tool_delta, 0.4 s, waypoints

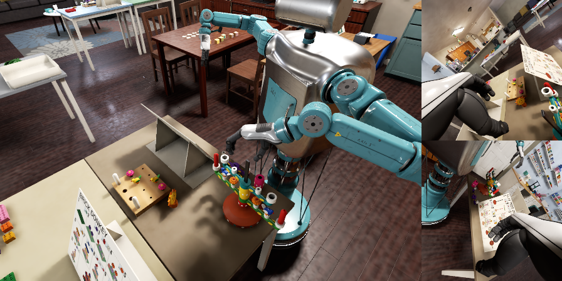R -52 539 1262, -14 99 5, -3 4 -100, 53, tips 15 13 124, 21 81 126, 4 81 125. L 83 483 477, -25 97 7, 93 26 -27, 59, tips 15 -10 125, 22 -84 126, 4 -84 126. Base. Camera 1628, -2 67 74, 100 3 0

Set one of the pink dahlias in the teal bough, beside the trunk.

R500500500500500500501t500500500i500500500m500501500 L500500500500500500501t500500500i500500500m500500500 B499491531
